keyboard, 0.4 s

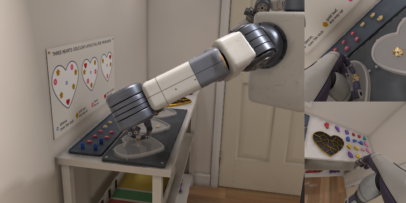R 417 161 1535, 0 100 0, -70 0 71, 96, tips 15 -12 123, 21 106 124, 4 106 125, -13 107 122, -28 104 102. L -50 453 1066, 0 100 0, 95 0 -31, 10, tips 17 -29 106, 18 -64 108, 7 -43 71, -10 -41 62, -21 -39 57. Base. Camera 456, 0 27 96, 100 0 0

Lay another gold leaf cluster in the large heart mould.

L> a18 r24 w19 e9 z5 thumb 0 2 0 index 0 -2 0 middle 0 0 3 ring 0 0 2 little 0 0 1
